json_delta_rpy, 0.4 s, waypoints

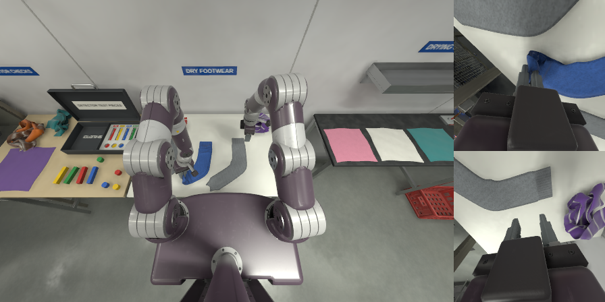R 504 -113 999, 0 0 -100, 100 -4 0, 42. L 310 246 905, -18 27 -94, 51 -79 -33, 8. Base. Head 0 60. Camera 11 0 1690, 50 0 -87, 0 -100 0

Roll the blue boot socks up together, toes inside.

{"right": {"position": {"x": -0.3, "y": 0.0, "z": 0.1}}, "left": {"position": {"x": 0.5, "y": -3.2, "z": 0.7}, "rotation": {"roll": 2.3, "pitch": 1.2, "yaw": 0.8}}}
